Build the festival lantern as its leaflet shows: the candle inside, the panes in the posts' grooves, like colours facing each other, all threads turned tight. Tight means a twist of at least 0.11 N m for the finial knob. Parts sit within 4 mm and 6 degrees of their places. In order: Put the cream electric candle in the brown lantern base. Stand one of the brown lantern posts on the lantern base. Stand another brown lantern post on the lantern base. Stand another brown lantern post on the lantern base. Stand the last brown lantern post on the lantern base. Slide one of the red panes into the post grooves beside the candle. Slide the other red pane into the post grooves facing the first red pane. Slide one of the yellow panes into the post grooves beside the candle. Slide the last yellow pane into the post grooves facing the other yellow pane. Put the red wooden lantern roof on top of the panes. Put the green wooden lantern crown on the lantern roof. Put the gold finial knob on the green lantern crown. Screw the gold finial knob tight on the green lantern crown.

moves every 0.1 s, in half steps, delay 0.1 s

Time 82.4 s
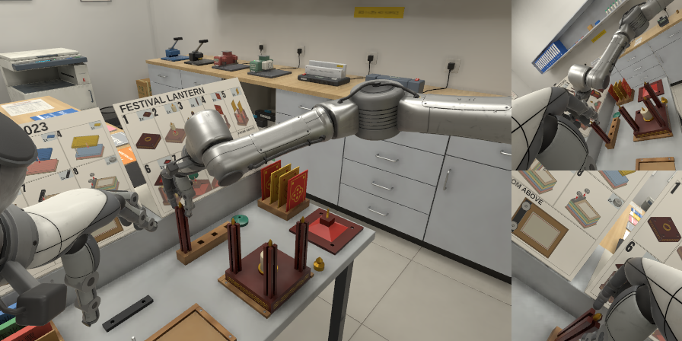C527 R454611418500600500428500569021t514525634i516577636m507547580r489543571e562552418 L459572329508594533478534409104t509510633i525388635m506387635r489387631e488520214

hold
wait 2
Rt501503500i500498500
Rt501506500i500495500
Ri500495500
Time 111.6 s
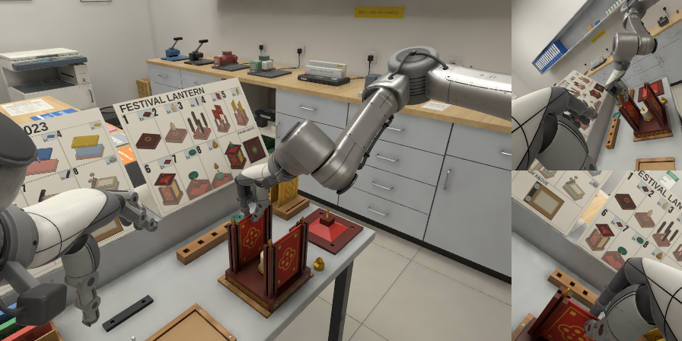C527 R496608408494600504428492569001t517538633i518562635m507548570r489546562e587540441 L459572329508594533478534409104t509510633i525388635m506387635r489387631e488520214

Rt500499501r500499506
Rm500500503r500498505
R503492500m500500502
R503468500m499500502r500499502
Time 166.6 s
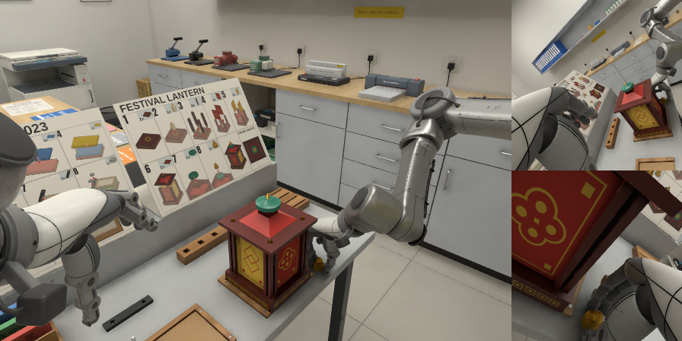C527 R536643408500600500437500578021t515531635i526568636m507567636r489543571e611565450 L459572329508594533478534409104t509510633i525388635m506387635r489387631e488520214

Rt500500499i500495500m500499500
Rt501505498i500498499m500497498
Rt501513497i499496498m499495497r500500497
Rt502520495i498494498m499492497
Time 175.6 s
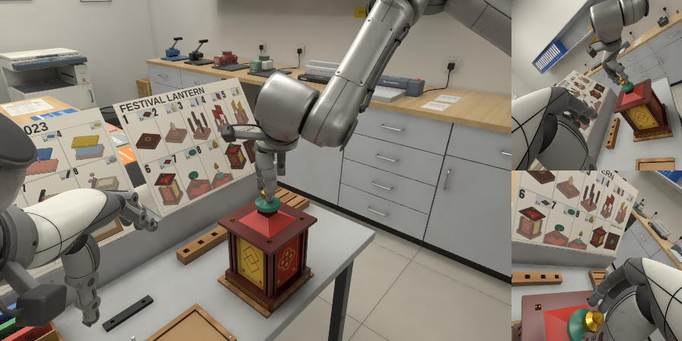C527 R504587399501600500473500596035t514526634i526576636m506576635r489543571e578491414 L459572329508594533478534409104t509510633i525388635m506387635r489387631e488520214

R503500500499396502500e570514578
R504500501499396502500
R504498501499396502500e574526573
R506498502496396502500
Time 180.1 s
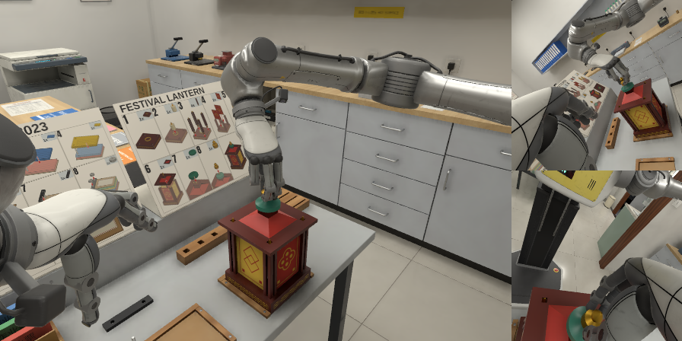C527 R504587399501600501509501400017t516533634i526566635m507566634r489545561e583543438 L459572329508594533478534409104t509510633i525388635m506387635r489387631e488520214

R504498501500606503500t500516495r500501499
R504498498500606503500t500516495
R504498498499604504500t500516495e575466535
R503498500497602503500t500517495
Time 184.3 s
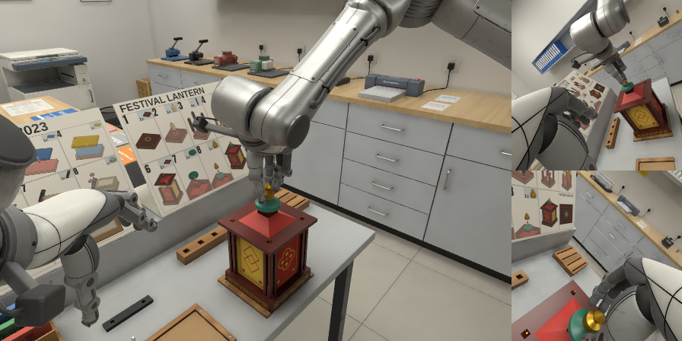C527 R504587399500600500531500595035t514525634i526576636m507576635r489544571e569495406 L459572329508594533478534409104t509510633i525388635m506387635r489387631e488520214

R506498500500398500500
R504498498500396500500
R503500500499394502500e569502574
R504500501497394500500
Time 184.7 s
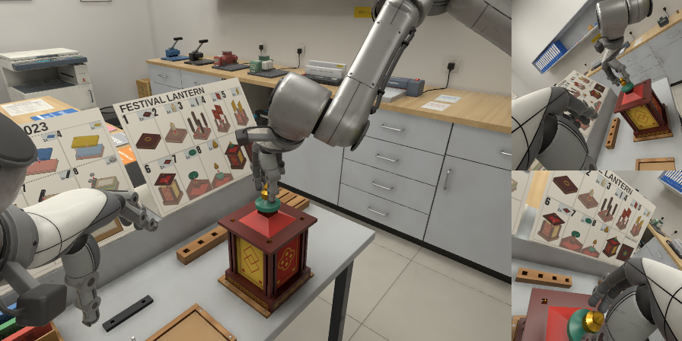C527 R504587399501600501454499589035t514525634i526576636m507576635r489544571e582492418 L459572329508594533478534409104t509510633i525388635m506387635r489387631e487520214

R506498500497396500500e578520579
R504498501497396503500
R504498501497396503500e569526561
R503500503496400502500
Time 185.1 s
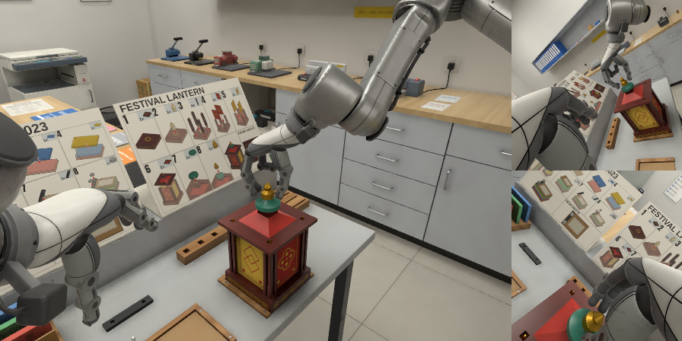C527 R504587399501600501405500530035t514525634i526576636m507576635r489544571e597496433 L459571329508594533478534409104t509510633i525388635m506387635r489387631e488520214

R503498503496418502500
R503498503497436500500e509476489
R503498500497444500500e483446455
R499496502499450502500e473444446
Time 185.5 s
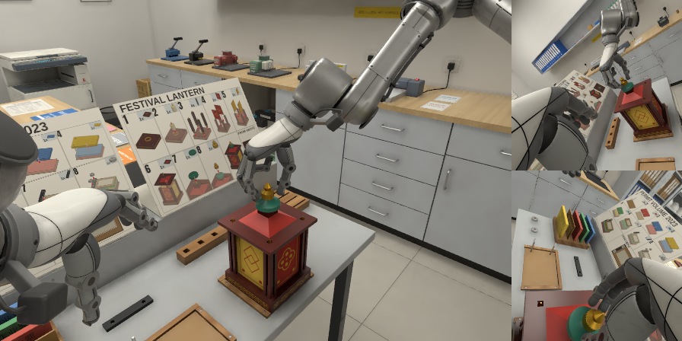C527 R505588399501600500403501476035t514525634i526576636m507576635r489544571e600490430 L459572329508594533478534408104t509510633i525388635m506387635r489387631e488520214

R497494503500460503500e491504498
R503498500500466503500
R509500502500468500500
R506498502500468500500
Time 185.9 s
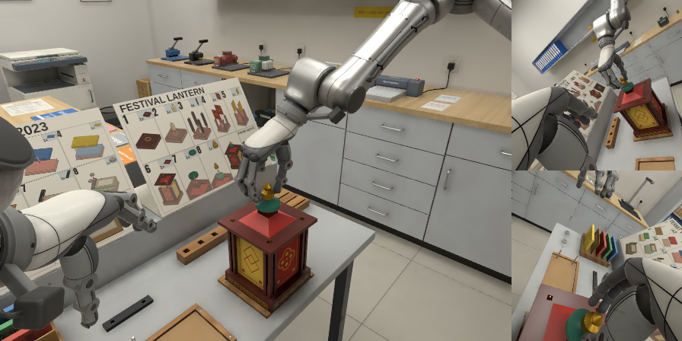C527 R504587399499600500413500450035t514525634i526576636m507576635r489544571e601496435 L459572329508594533478534409104t509510633i525388635m506387635r489387631e487520214

R504498498500468497500
R503498497501464498500
R501500498500440500500
R503500500500412500500
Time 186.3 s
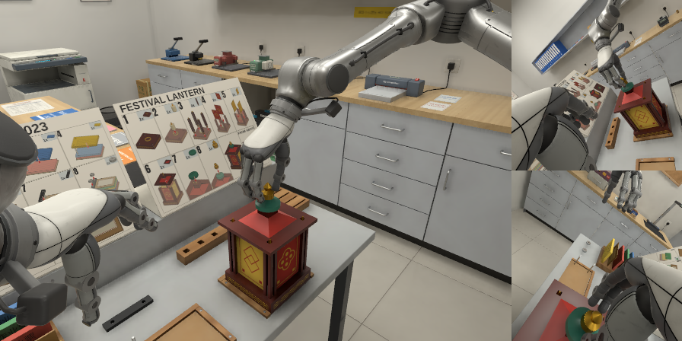C527 R504587398500600501434501425035t514525634i526576636m507576635r489544571e600513442 L459571328508594533478534409104t509510633i525388635m506387635r489387631e488520214

R503500503498398499500
R502500501500396497500e412570468
R501500498500394497500
R503498497501396498500e404530437
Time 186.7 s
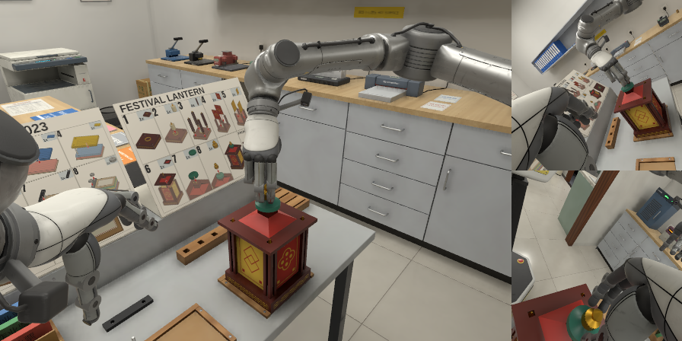C527 R504587399499600499507499400035t514525634i526576636m507576635r489544571e585530438 L459572329508594533478534408104t509510633i525388635m506387635r489387631e488520214

R504500498501412498500
R503498500503430497500e434500442
R504500501504460498500
R503500500504486498500
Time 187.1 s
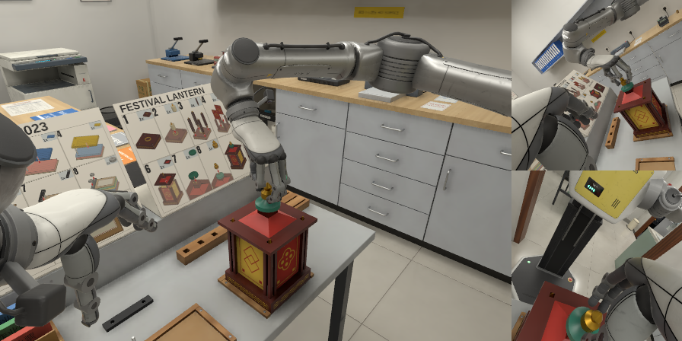C527 R504587399500600498555499417035t514525634i526576636m507576635r489544571e573531429 L459572329508594533478534409104t509510633i525388635m506387635r489387631e488520214

hold
R503498503
Rt500501500i500498500m500499500
R503498500t501504500i500495500m500496500
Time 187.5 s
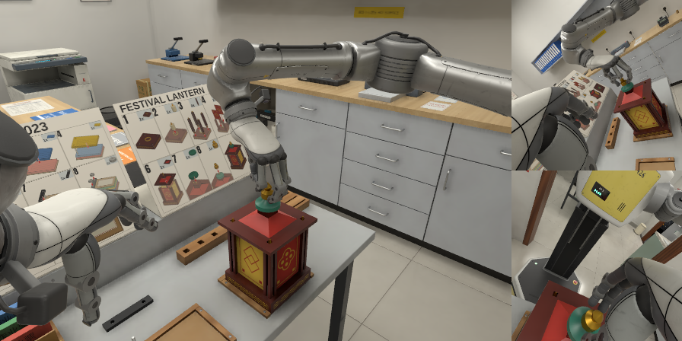C527 R504587399500600499556499417035t514525634i526576636m507576635r489544571e572531428 L459572329508594533478534409104t509510633i525388635m506387635r489387631e488520214

Rt501508500i500495500m500492500
Rt501504500i500494500m500496500
Rt501504500i500494500m500496500
Rt500503500m500496500
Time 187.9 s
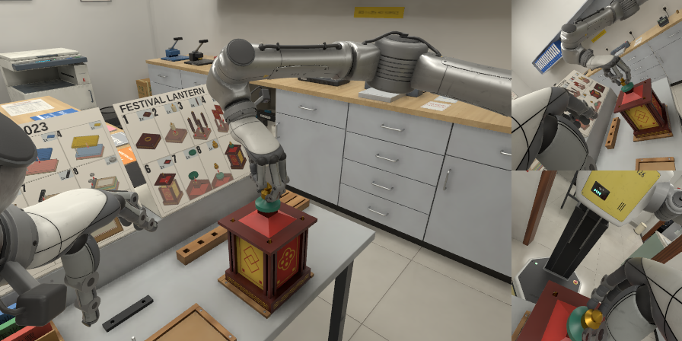C527 R504587399501600500556499417023t515531634i526569636m507570635r489544571e572531428 L459572329508594533478534409104t509510633i525388635m506387635r489387631e488520214

Ri500499499
Rt501508498i499494498m500497499r500500499
Rt502520493i498489496m499493496r500500497
Rt502520493i498488497
Rt501517495m500493497r500500497
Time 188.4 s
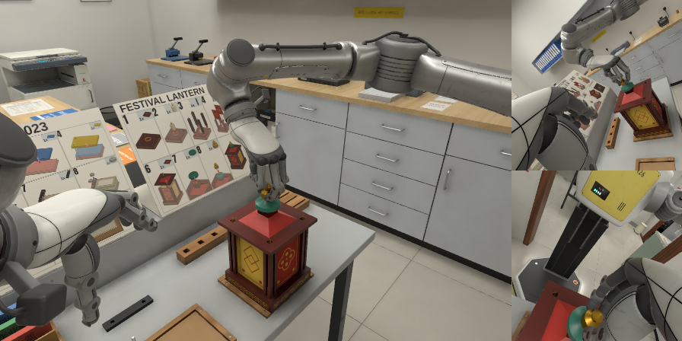C527 R504587399501600500556499417017t516534634i526568635m506566634r489544569e572531428 L459572329508594533478534409104t509510633i525388635m506387635r489387631e488520214

Rt501516495i498488497r500500497e494516498
Rt501516495m500494498r500500497e496540502
Rt501515495i498489497m500495498r500501497e496552502
Rt500513496i498491497m500496498r500501497e496554499
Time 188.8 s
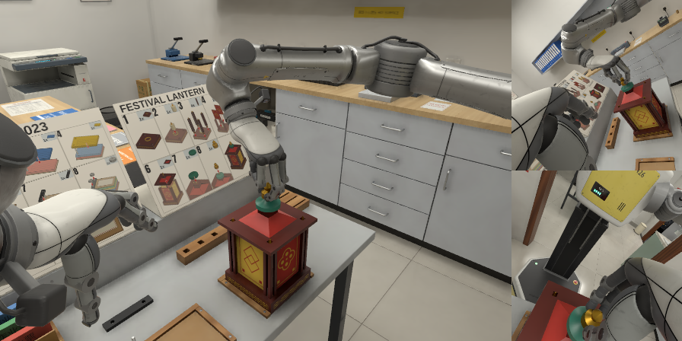C527 R504587399501600500556499417017t516534634i526567636m507566634r489544566e572537429 L459572329508594533478534409104t509510633i525388635m506387635r489387631e488520214

R503498500502518501500t500512497m500497499r500501497
R503498500502546501500t500511497r500501497
R506498500500572500500t500513497
R506498502499592502500t501515495m500496498r500501498e572522558
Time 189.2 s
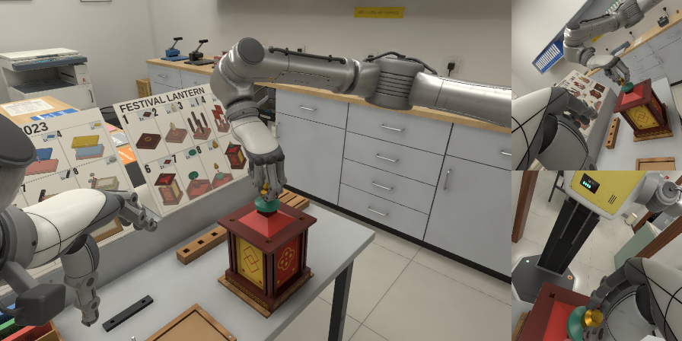C527 R504587399501600501535500406018t516533634i526567635m507566634r489545562e579542435 L459572329508594533478534409104t509510633i525388635m506387635r489387631e488520214

R506498502500602503500t501517495i498490497m500495498
R504498501499606502500t501517495r500501499
R504498498497604503500t501516495
R504498498499604504500t501516495i498490497
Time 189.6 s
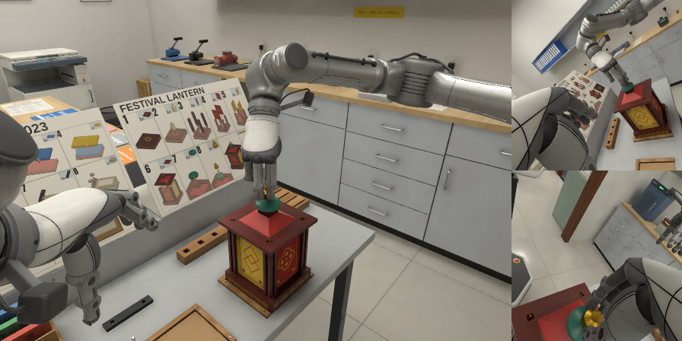C527 R504587399501600501461501408017t516533634i526567635m507566634r489547560e597543446 L459572329508594533478534409104t509510633i525388635m506387635r489387631e488520214

R506498500500604503500t500516495
R506498500500602503500t500516495m499496498
R504498498500600503500t500516495
R503500497500602503500t500515495
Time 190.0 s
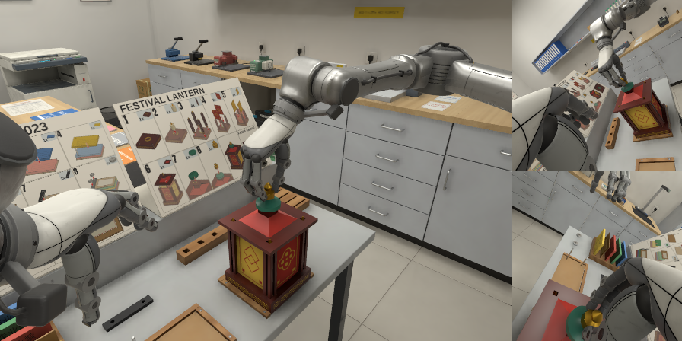C527 R505587399502600501407502462017t516533634i526567635m507566634r489547560e606538450 L459572329508594533478534409104t509510633i525388635m506387635r489387631e488520214

R503500497500604503500t500516495m500496499
R503498497500604503500t500516495e448498477
R503498497502604501500t500517495
R503498500503606500500t500517495m500496498e417478456
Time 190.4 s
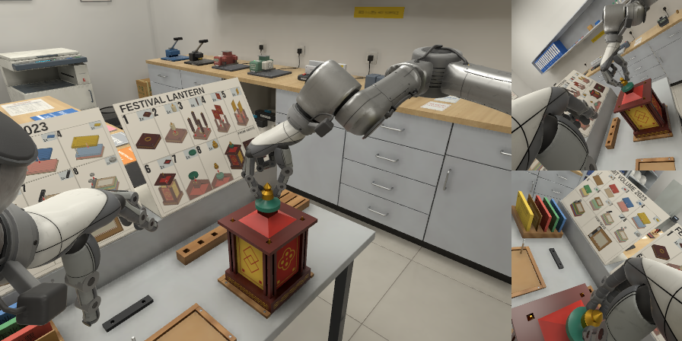C527 R505587399500600499408500538017t516533634i526567635m506565635r489547560e596538446 L459572329508594533478534408104t509510633i525388635m506387635r489387631e488521214

R503500500504606498500t500516495e410466445
R503500497503604497500t500515495e412430431
R503500497503604497500t500515495e419396419
R503498500503606497500t500516495e425382403
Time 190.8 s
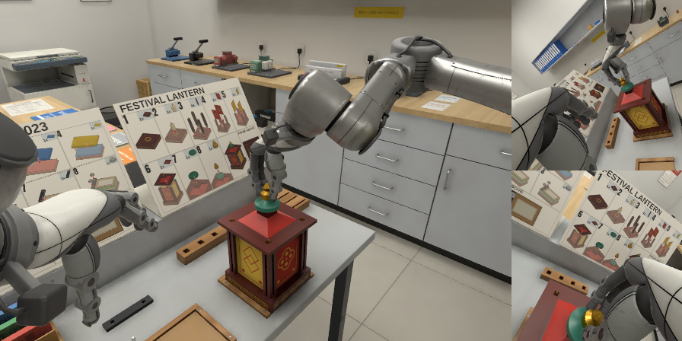C527 R504587399499600498462501593017t516533634i526567635m506565634r489547560e579524433 L459572329508594533478534408104t509510633i525388635m506387635r489387631e488520214

R504498501503606497500t500517495e434384389
R504498501503606497500t500519494i498489496m500495498e440398379
R502496501501594498500t500519494e449422386
R502496501501578498500t500518494e459450403
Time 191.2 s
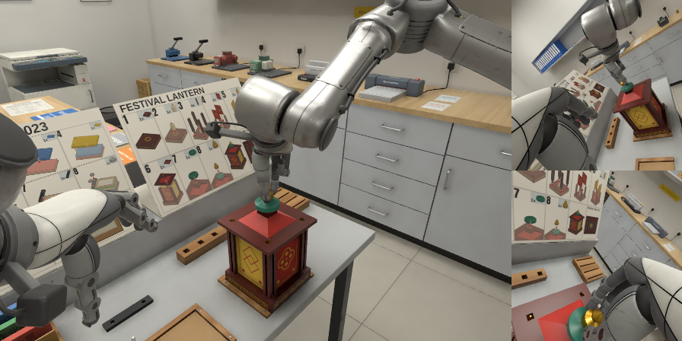C527 R505587398500600500539500592017t516533634i526567635m507565634r489547560e567502410 L459572328508594533478534408104t509510633i525388635m506387635r489387631e487520214

R503496503501550498500t500519494e473474433
R503496503500522500500t500519493i498488496
Rt500520493
Rt499513496i499491497m500498499
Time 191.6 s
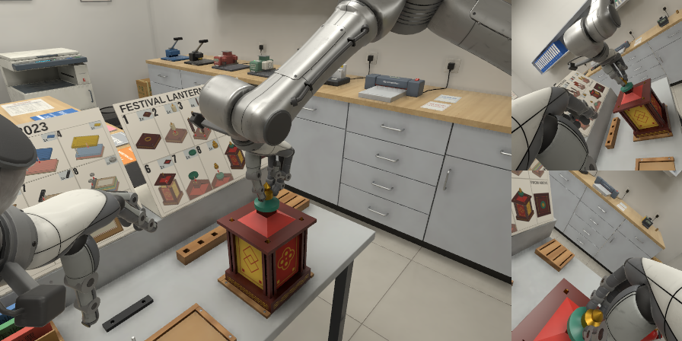C527 R504587399500600500565500576017t516534634i526567635m507565634r489547560e564498402 L459572329508594533478534409104t509510633i525388635m506387635r489387631e488520214

Rt499513496
Rt499514496m500497499
Rt499514496i498491498
Rt499509498i499494499m500498500
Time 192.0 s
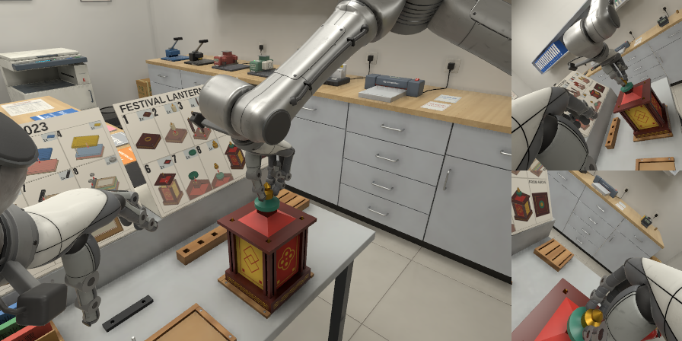C527 R504587399500600500565500576017t516533634i527567635m507566634r489547560e564498402 L459572329508594533478534409104t509510633i525388635m506387635r489387631e488520214

Rt500502500i500498500m500499500
Rt500500499i500500499m500501500
R503498500t500500499i500501499
Rt500500499m500501499
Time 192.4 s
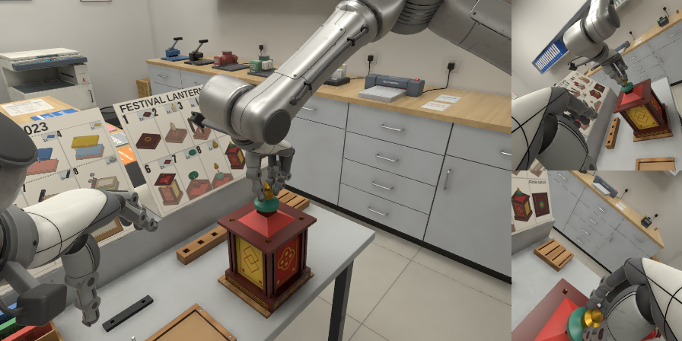C527 R504587399500600500565500576020t515531634i527568635m507567635r489547560e564498402 L459572329508594533478534409104t509510633i525388635m506387635r489387631e488520214

Rt500499500i500501500m500501500
Rt499497500i500504500m500504500
Rt499493500i499508500m500509500r500498504
Rt499495500i499506500r500497507
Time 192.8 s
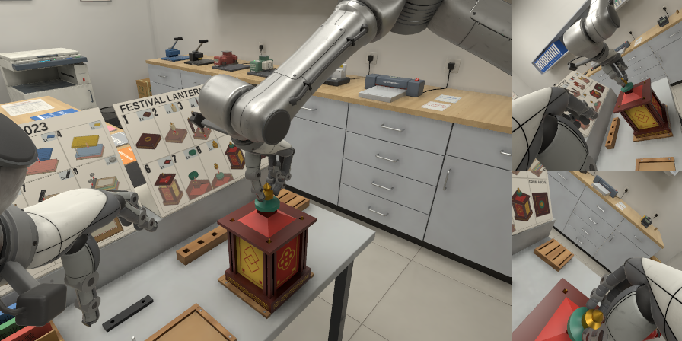C527 R504587399500600500565500576025t515529633i527571635m507570635r489547560e564498402 L459572329508594533478534409104t509510633i525388635m506387635r489387631e488520214

Rr500497507
R503498500500492500500t500500501m500501501r500499506
R503498500500468500500r500500504
R504498501502442501500r500500503
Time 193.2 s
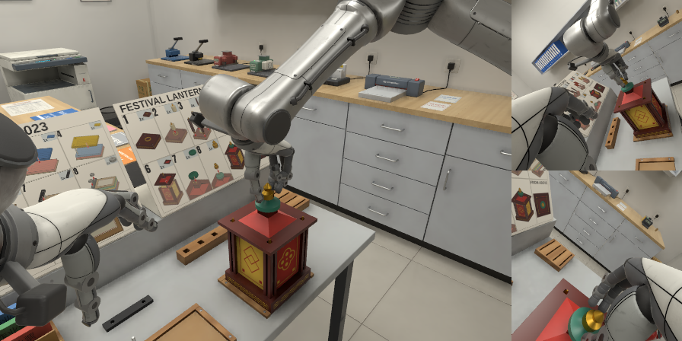C527 R504587399500600500560500580035t514525634i526576635m507577635r489543569e565498403 L459572329508594533478534409104t509510633i525388635m506387635r489387631e488520214

R504498501500418503500e535476530
R506498500499402502500
R506498500500396500500
R503498500499394502500e561494567
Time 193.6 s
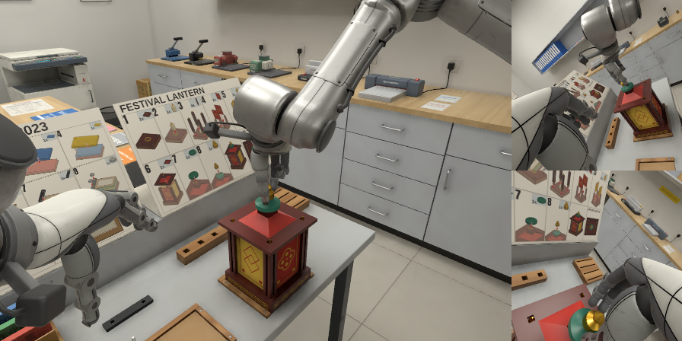C527 R504587399501600500500500600034t514526634i526576635m507576635r489543571e575493412 L459572329508594533478534409104t509510633i525388635m506387635r489387631e488520214

R503498500499394502500
R504498501499396502500e573514578
R506500500499396502500
R504498501497394503500e576528572
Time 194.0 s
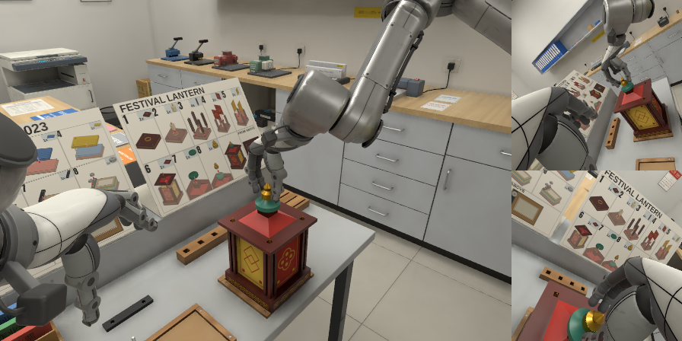C527 R504587399501600501429500570034t514526634i526576635m507576635r489543571e590495427 L459572329508594533478534409104t509510633i525388635m506387635r489387631e488520214

R504498501496394502500
R504498501497402500500
R503498503497424503500e526494509
R502498501496442502500
